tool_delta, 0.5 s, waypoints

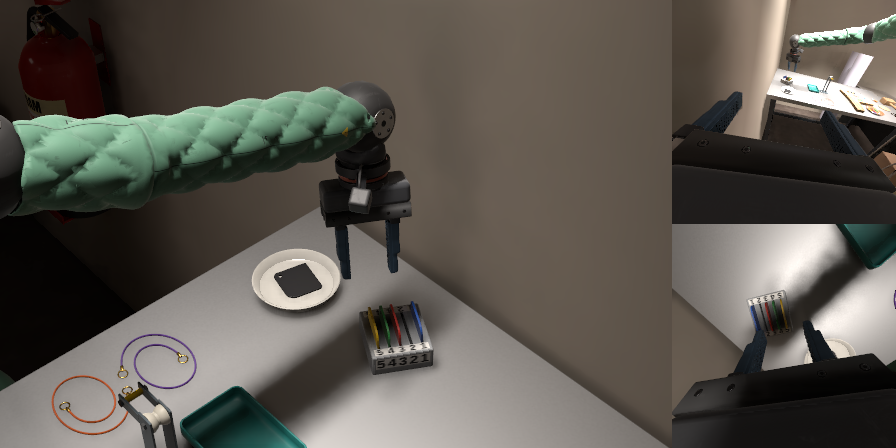R 19 999 1087, 5 97 -25, -98 0 -18, 52. L -532 843 1787, 69 7 -72, -72 1 -69, 110. Camera 1962, -2 65 76, 100 2 0

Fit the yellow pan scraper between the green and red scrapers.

R502500456500500500518 L500500500500500500500
